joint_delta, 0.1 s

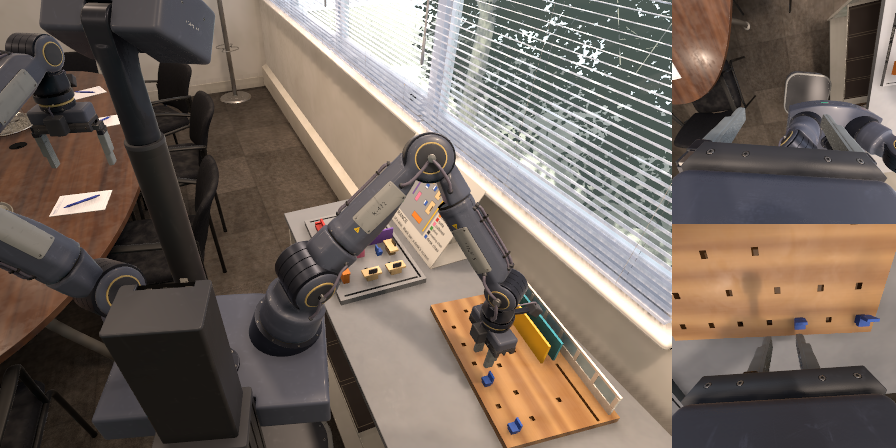R joints 64 31 -48 103 43 42 -54, -7 -600 98, 0 0 -100, -98 -19 0, 34. L joints -35 -13 -12 90 -22 110 17, 277 270 514, 0 0 -100, 0 -100 0, 110. Torso joints 545. Base. Camera -568 -225 958, 79 -5 -62, -8 -100 -2

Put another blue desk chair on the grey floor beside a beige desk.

R556530517466523512481500
